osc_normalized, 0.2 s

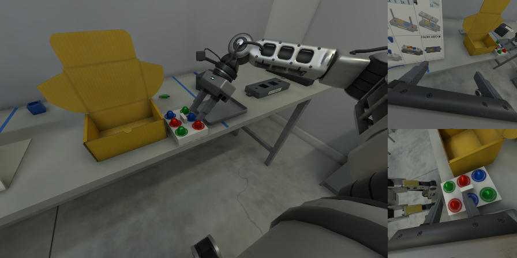R 427 -217 82, -1 65 -76, 99 -10 -10, 47. L 284 336 218, 72 -38 -58, -45 -89 2, 110. Base. Head -28 42. Camera 114 -39 335, 66 -35 -67, -47 -88 0

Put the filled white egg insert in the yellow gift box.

[0.088, 0.030, 0.009, -0.116, -0.052, 0.074, 0.14, 0.000, 0.000, 0.000, 0.000, 0.000, 0.000, -1.00, 0.000, 0.000, 0.000, 0.000, 0.000]
